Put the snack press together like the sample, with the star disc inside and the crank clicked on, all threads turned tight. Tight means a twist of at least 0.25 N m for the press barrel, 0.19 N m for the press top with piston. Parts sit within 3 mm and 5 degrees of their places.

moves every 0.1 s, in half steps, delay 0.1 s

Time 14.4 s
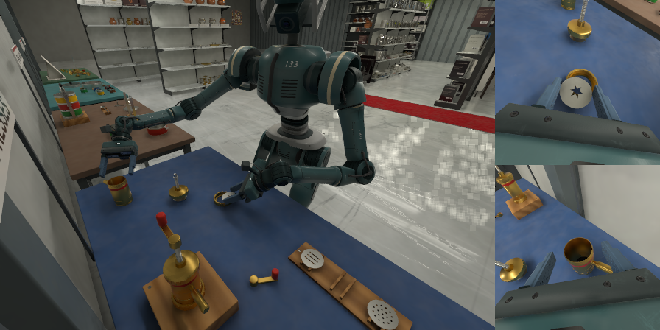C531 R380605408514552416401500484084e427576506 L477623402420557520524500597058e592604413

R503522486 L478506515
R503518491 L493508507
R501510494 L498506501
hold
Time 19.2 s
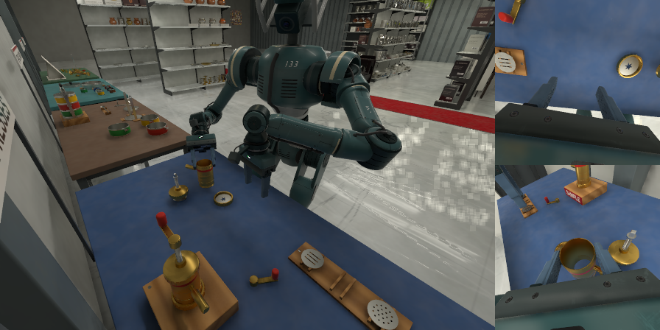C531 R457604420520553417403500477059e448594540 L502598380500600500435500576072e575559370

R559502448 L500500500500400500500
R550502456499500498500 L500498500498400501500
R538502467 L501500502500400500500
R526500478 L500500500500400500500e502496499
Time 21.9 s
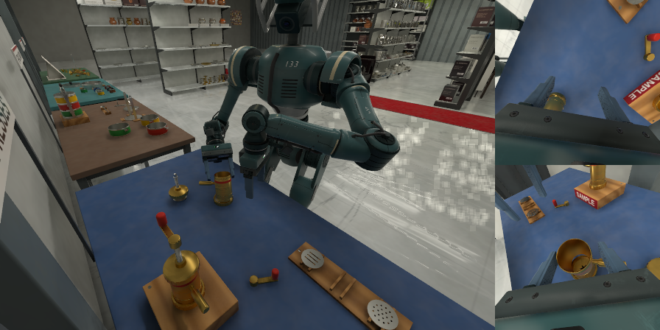C531 R471607408520552417403500477073e458604524 L501598382500600500461500408080e574559370

R467464551500498500500 L429502563500516500500
R444462542501498502500 L420502568498518501500
R424466527503498501500 L419504569498520501500
R411476514503498501500 L425502565500518500500
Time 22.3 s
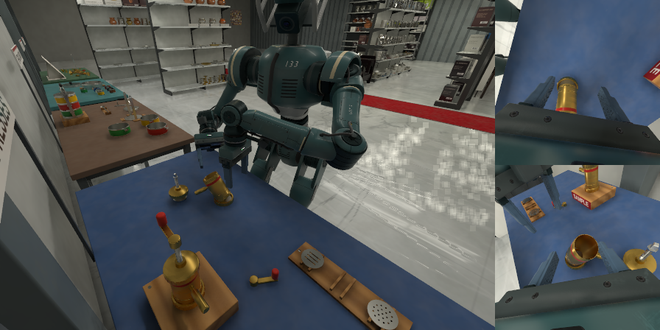C531 R462599418520553418403500476073e451598533 L485599395500600499449500414080e557561373

R404488512503498501500 L438502554500514500500
R402500513504498502500 L458502538501510502500
R402510513504498502500 L482500517
R411516512 L497500502
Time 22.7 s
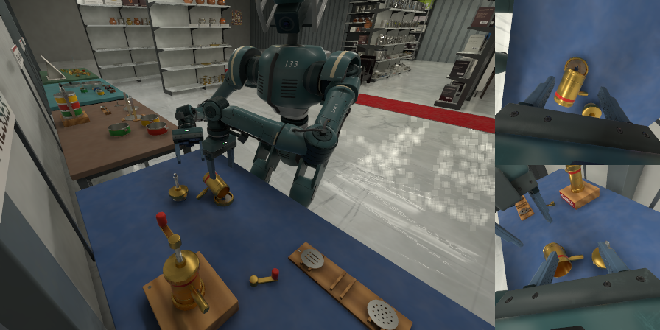C531 R441597421521555419403500474073e440589537 L474599406500600500441500419080e542561380

R426518509503500501500
R448514506e494496494
hold
R498502501
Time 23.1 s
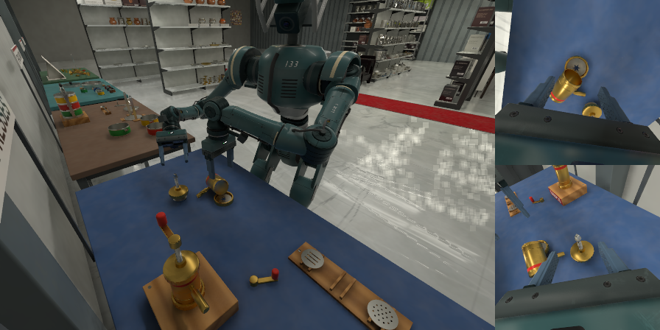C531 R427600423522556420404500474073e437586537 L474599406500600500441500419080e542561380

hold
hold
R477502498 L500500500500544500504
R454502500 L500500500499588498500
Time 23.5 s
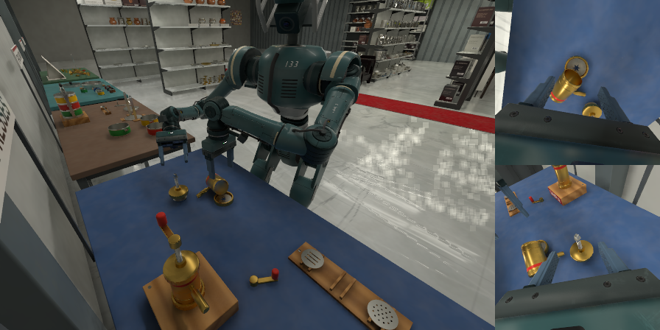C531 R427600423522556420404500474073e437586537 L474599406500600500438500422080e542561380

R434500499 L500500500499604498500
R427502499501500502500 L500500500502604499500
R434500499 L500500500502604499500
R447500500 L500500500500606500500
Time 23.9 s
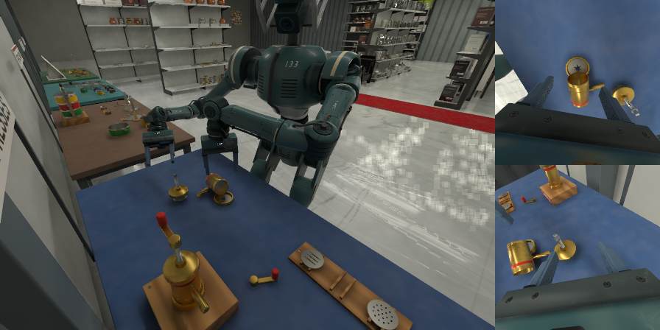C531 R413600423522556420404500473073e434584534 L473599406500600500401500487084e542557378

R468500500 L500500500500606500500
L502500499500604500500
L502500499500602500500
L500500500500604500500
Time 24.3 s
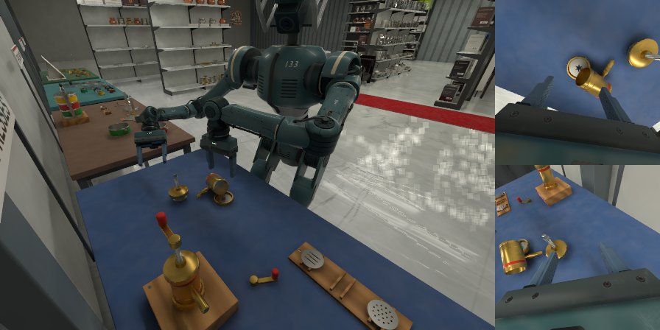C531 R408600422522556420404500473073e433583531 L474599406500600500421500561084e542553377

L500500500501604497500
L500500500501604497500
L500500500500604500500
L500500500500606500500
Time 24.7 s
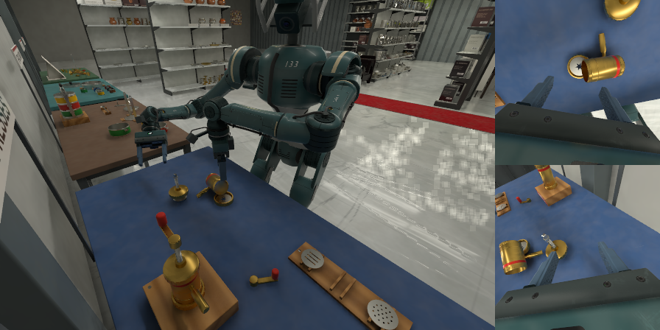C531 R408600423522556420404500474073e433583531 L474599406500600500488500599084e542550376

L500500500502604499500
L500500500502604499500
L500500500500604500500
L498502504499598498500
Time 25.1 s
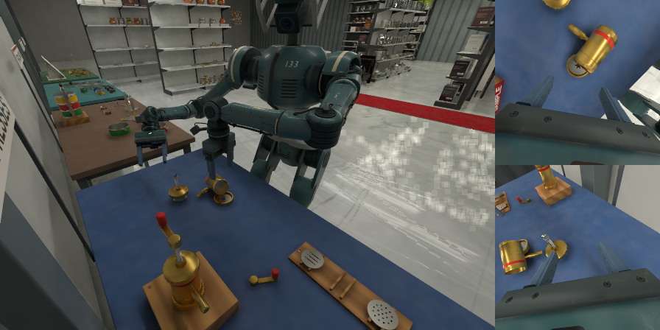C531 R408600423522556420404500474073e433583531 L474599406500600500562500579084e542547376

L490510517494560494500
L479522533486522490500
L470532552479504487500
L464536561474500486500
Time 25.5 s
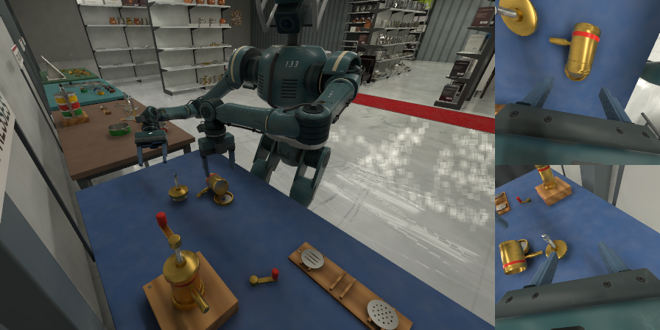C531 R408600423522556420404500474073e433583531 L470603411505600492586500551084e536546379

L462538565474498486500
L463536563474498486500
L468530556477500487500
L474524544482500491500
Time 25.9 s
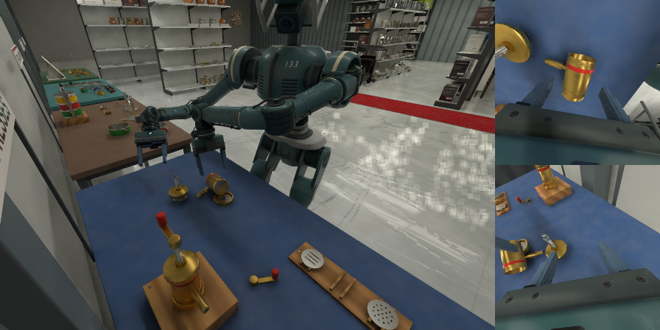C531 R408600423522556420404500474073e433583531 L462611425516595473586500551084e517548396

L485514524491500497500
hold
hold
hold
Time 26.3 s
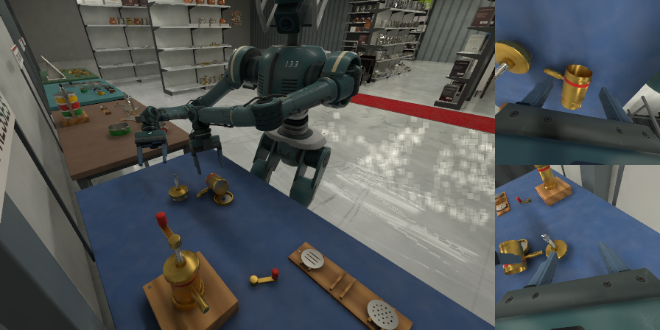C531 R408600422522556420404500474073e433583531 L460613429519593467586500551084e511549407

L502522496
L506544491
L507554488
L506550491
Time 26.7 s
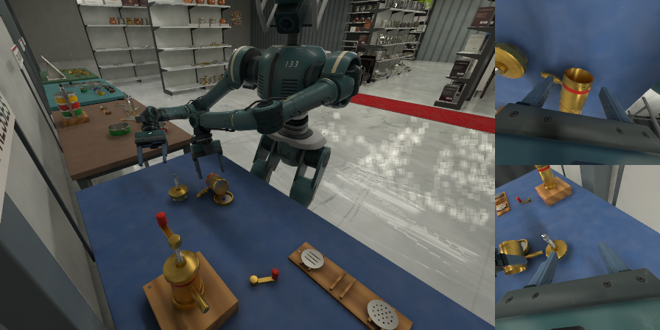C531 R408600423522556420404500474073e433583531 L461619428519593468586501551084e512551406

L504540492
L504526495
L502514499
hold
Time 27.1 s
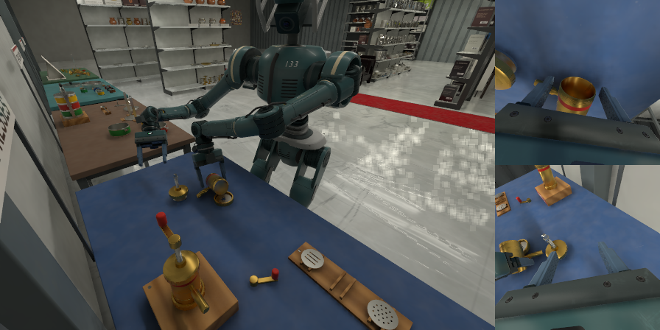C531 R408600423522556420404500474073e433583531 L462627426519593468586501551084e513556407

hold
hold
L500500500500500500467
hold
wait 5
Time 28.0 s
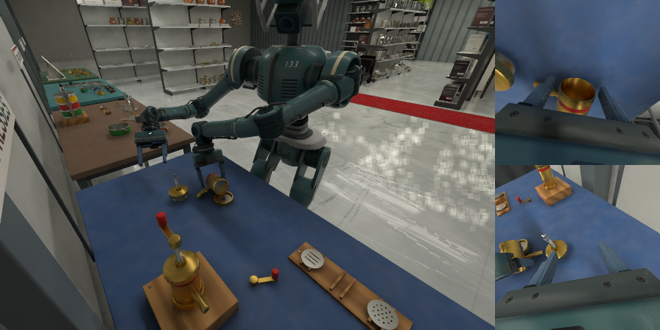C531 R408600423522556420404500474073e433583531 L461627426519593468586501551076e513556407

hold
hold
hold
L500488500503500501500
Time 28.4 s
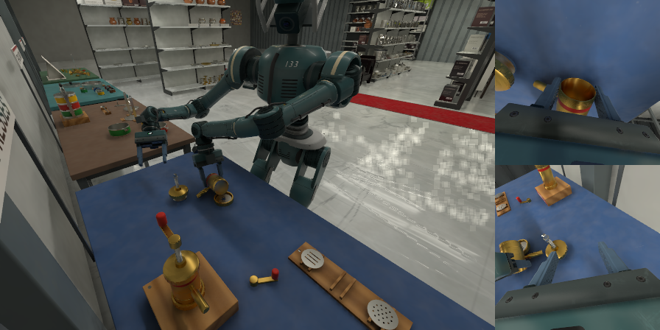C531 R408600423522556420404500474073e433583531 L461627426519593468586501551060e513556407

L500470500507500503500
L501452497512498507500
L507442496519496511500
L512446489524492515500
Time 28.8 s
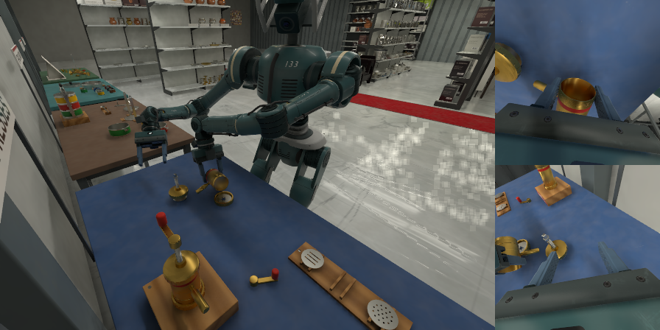C531 R408600423522556420404500474073e433583531 L462620426515596475585500552060e514553403

L518462483527490518500e558502432
L522474478528488520500
L523480477529486519500
L520480477527486518500
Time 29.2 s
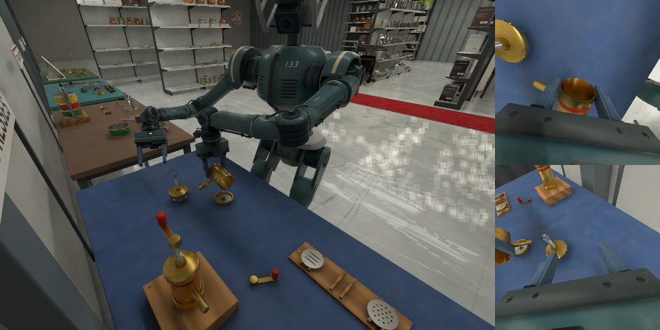C531 R408600423522556420404500474073e433583531 L466612422502600496581501559060e526552388

L520482477525486519500
L520482477526486521500
L520484477526488521500
L519486478525488522500
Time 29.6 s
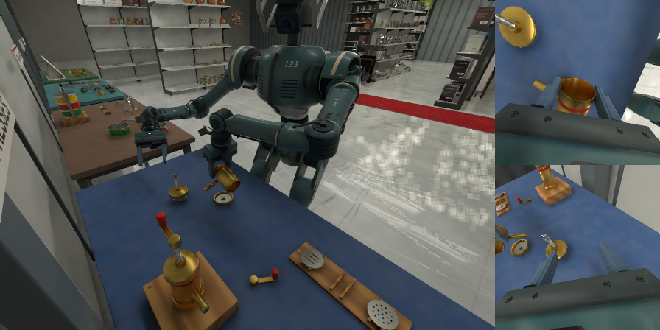C531 R408600423522556420404500474073e433583531 L470608417486598516574500567060e543556377

L519488478524486525500
L519488475524486525500
L519490475523488523500
L518492476521488524500
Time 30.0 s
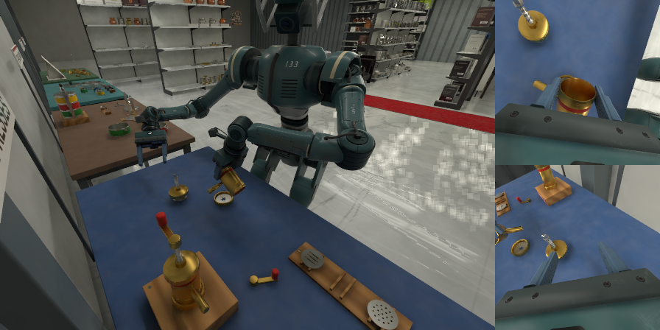C531 R408600423522556420404500474073e433583531 L474606411466589530567501574060e562560372

L518494476522488526500
L518494473522488526500
L518496473521486527500
L517496474521486527500
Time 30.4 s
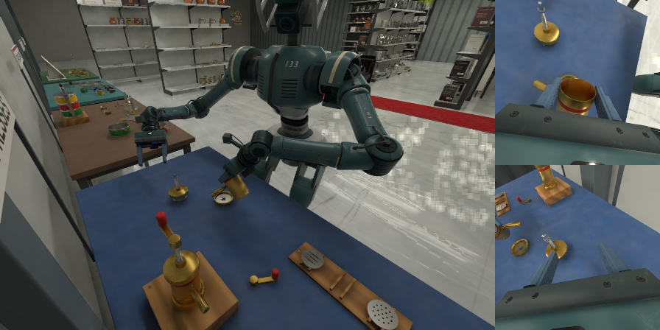C531 R408600423522556420404500474073e433583531 L478604406446574540560500580060e580565372

L518498476521488527500
L518498473519488528500
L520500472517488529500
L520498472518488531500
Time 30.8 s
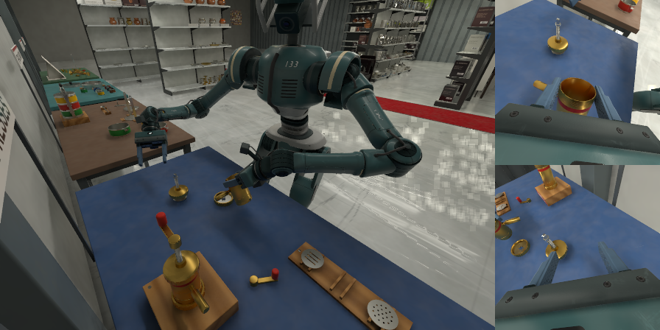C531 R408600423522556420404500474073e433583531 L482604400428554543552500586060e595568376

L517498472517488529500
L519498471516486530500
L519498471514486532500
L518498473513488530500
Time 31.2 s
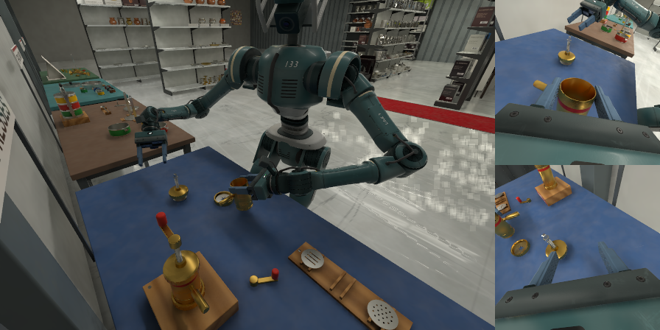C531 R408600423522556420404500474073e433583531 L487604393414531541543500590060e605575383

L516498477511490527500
L512498485507494517500
L506498494503498508500
L499498498
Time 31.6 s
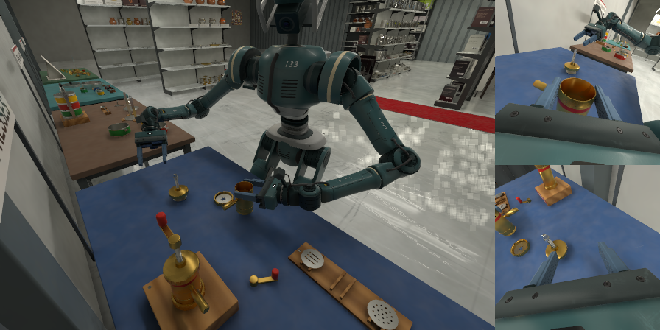C531 R408600423522556420404500474073e433583531 L490604389408514537537500593060e610583392

hold
hold
hold
L501508502
L501516502
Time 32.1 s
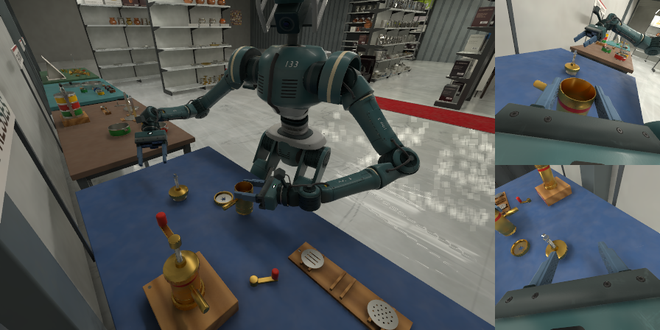C531 R408600423522556420404500474073e433583531 L490604389408514537537500593060e610583393

L500522500
L500522500
L500516500
L500510500
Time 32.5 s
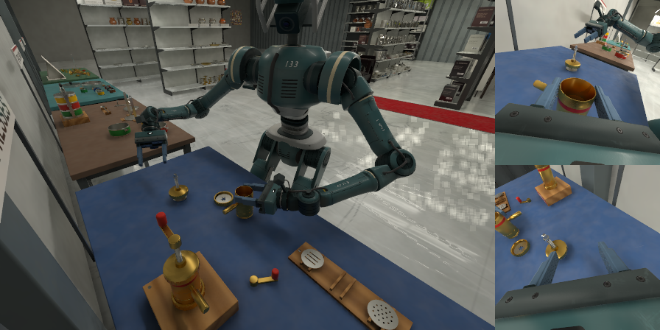C531 R408600422522556420404500474073e433583531 L490609389408514537537500593060e609585394

hold
hold
hold
R500500500500500500521 L500500500500500500522
hold
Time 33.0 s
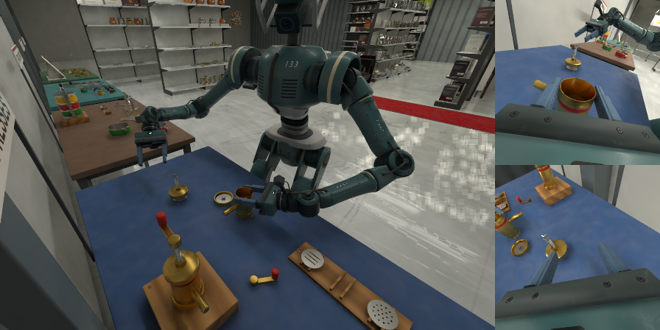C531 R408600423522556420404500474073e433583531 L490610389408514537537500593060e609586395

hold
hold
hold
hold
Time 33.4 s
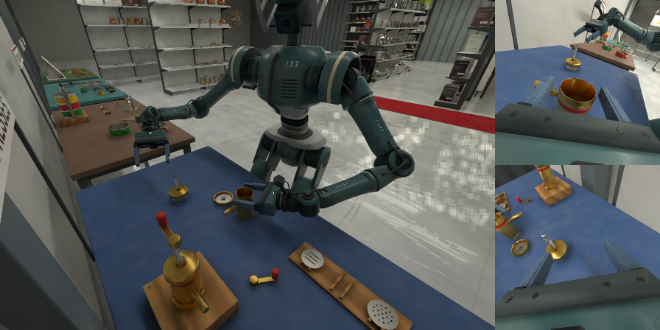C531 R408600423522556420404500474094e433583531 L490610389408514537537500593082e608586395

R510494501 L506492498499500498500
R532484500 L516476494498500494500
R554480502 L517472493494500484500
R573488501 L509482496489500473500
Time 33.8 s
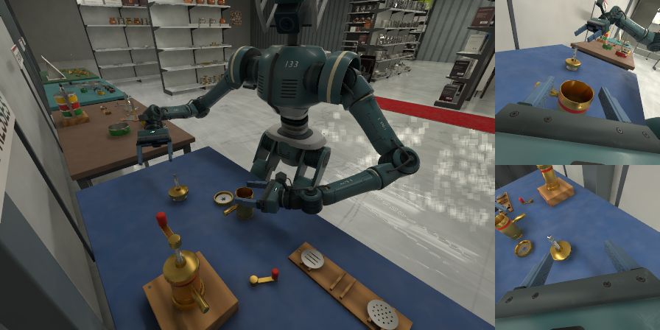C531 R412598423521556420404500474094e433583532 L492607388409517536537500593082e610583393

R573504501 L503492498488500467500
R562516502 L502496499487500466500
R542516501 L500498500485502464500
R519508499e512512499 L500498500485500464500
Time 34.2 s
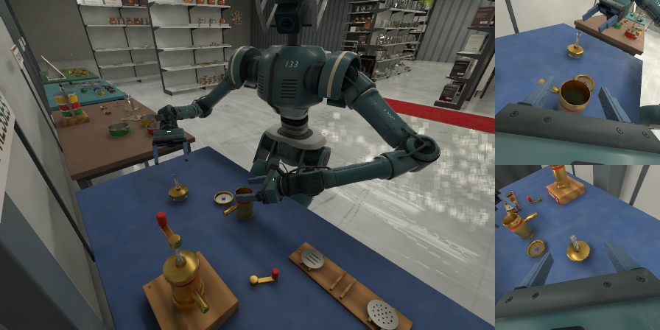C531 R426600423521557420403499474094e435585537 L492605388416542534537500593082e611569383

Re508508497 L499500498485500464500
R500500500 L499500498485500464500
L499498498485500464500
L502498499485500464500
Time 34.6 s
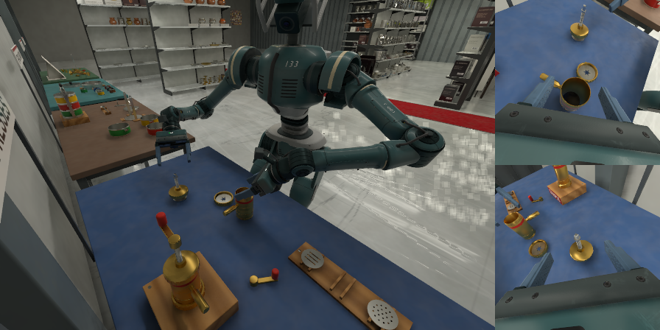C531 R428600423521557420403499474094e437586537 L492604388430566528538500593082e605561376

L502498499485500464500
R500500500499500498500 L501498497485498464500
L501496497485498464500
L503494498485500464500
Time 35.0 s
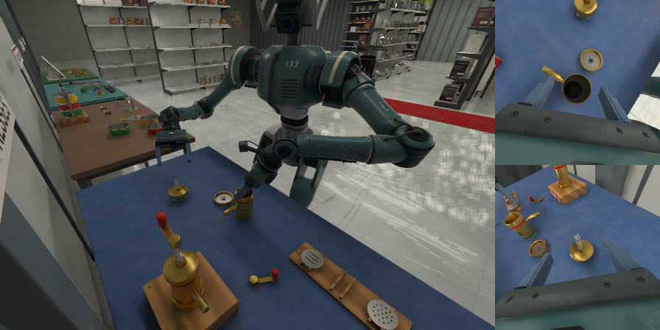C531 R428600423522556420403500474094e437586537 L492604388451585519537500593082e595558372

L503494498485500464500
L502496499485500464500
L502494499484500465500
L503492498484500465500
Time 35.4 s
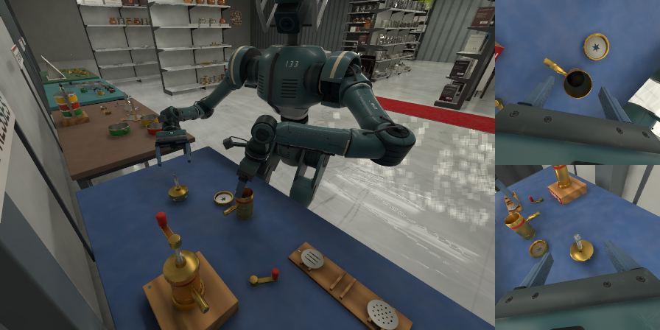C531 R428600423522556420403500474094e437586537 L493603388476597509537500593082e581555369

L503492498488500467500
L502494499489500473500
L502496499494478480500
L500498500499436491500
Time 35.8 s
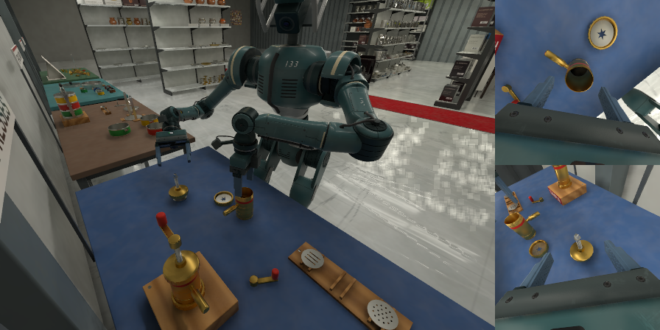C531 R428600423522556420403500474094e437586537 L493601387498600500535500594082e568552368

L500500500499406498500
L500500500498396501500
L500500500498394501500
L501500502500394500500
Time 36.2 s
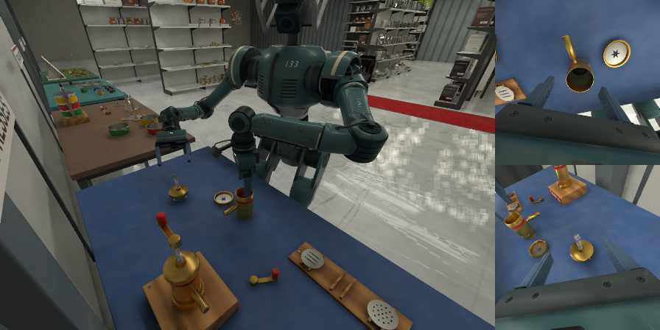C531 R428600423522556420403500474094e437586537 L493601387500600500467500595082e565553369

L500500500500396500500
L500500500498396501500
L500500500498394501500e501506502
L500500500498394501500
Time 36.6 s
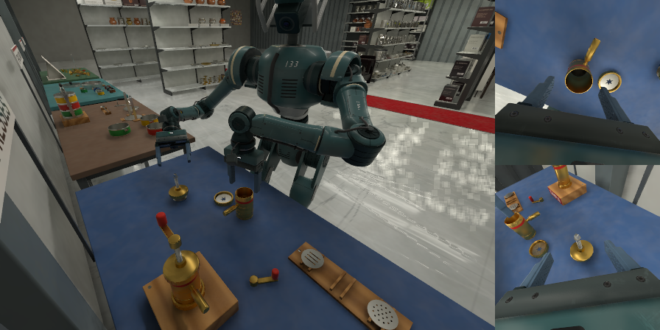C531 R428600423522556420403500474094e437586537 L493601387500600500410500544082e565556370

L500500500500418500500
L498500501501460502500
hold
hold
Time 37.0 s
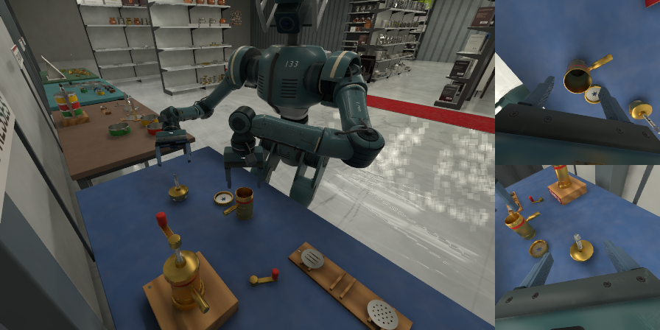C531 R428600423522556420403500474094e437586537 L493601387500600500400500497082e565558370

L499518503500494500500
L499534506500488500500
L499542506500490500500
L499538503500494500500
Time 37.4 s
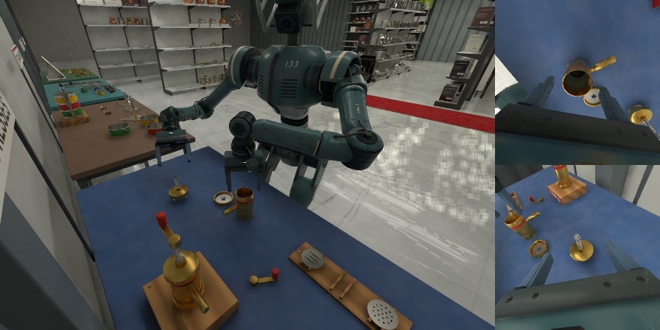C531 R428600423522556420403500474094e437586537 L493606388500600500400500492082e565559371

L499532503
L500524500
L500514500
hold
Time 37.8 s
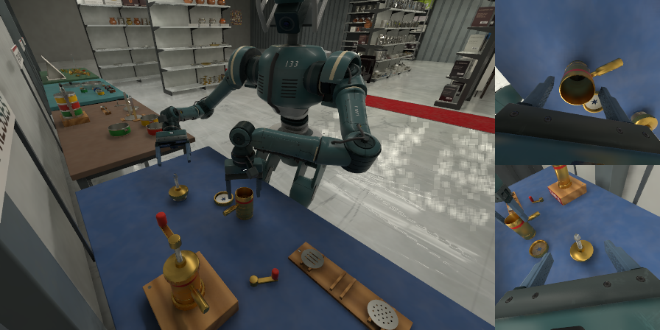C531 R428600423522556420403500474094e437586537 L493612388500600500401500490082e566563372

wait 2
L500498500500500500469
hold
L500500500
hold
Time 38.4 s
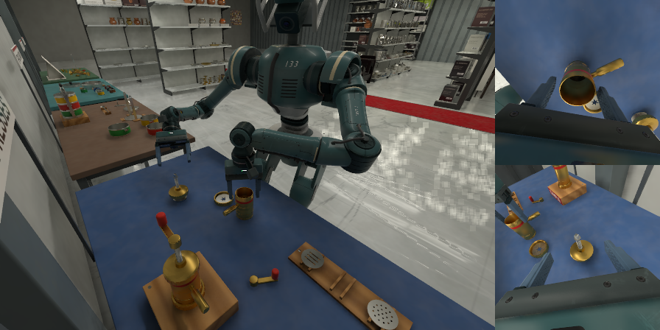C531 R428600423522556420403500474094e437586537 L493612388500600500401500490071e566563372

hold
hold
L500490500
L498474501
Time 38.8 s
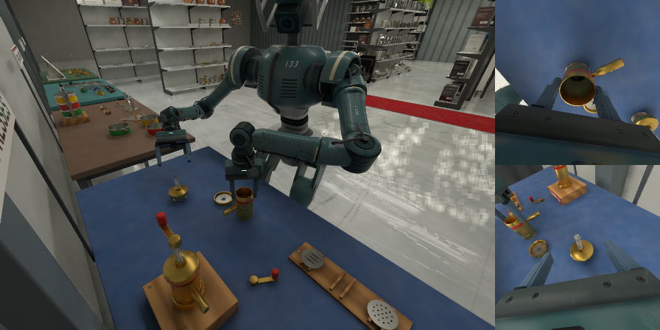C531 R428600423522556420403500474094e437586537 L493612388500600500401500490059e566563372

L485456513500494500500
L462446533500482500500
L441456549498474501500
L428476561498468501500
